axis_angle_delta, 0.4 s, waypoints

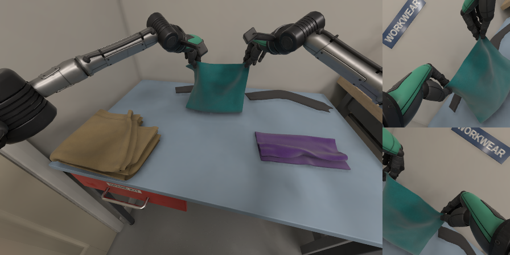R 763 -111 1030, 44 16 -88, 87 15 46, 0, tips 17 41 125, 22 52 126, 4 48 126, -13 47 122, -28 49 109. L 761 80 1025, 46 -1 -89, -79 44 -42, 0, tips 16 -38 125, 22 -52 126, 8 -49 125, -12 -47 122, -28 -49 109. Base. Head 8 30. Camera 185 12 1221, 73 12 -67, 14 -99 -3

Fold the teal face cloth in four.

right position: -4.5 0.1 -3.6; rotation: -0.87 -0.47 0.18 0.3; gripper: 0.0; thumb: 0.4 4.5 -2.8; index: -0.4 -2.7 -1.4; middle: 0.1 -1.3 -0.7; little: 0.0 0.0 0.0
left position: -4.3 0.1 -3.5; rotation: -0.66 0.75 0.00 0.1; thumb: 0.5 -4.4 -2.7; index: -0.4 2.8 -1.5; middle: -0.3 1.1 -0.6; ring: 0.0 0.0 0.0; little: 0.0 0.0 0.0
base: 0.0 0.0 0.0
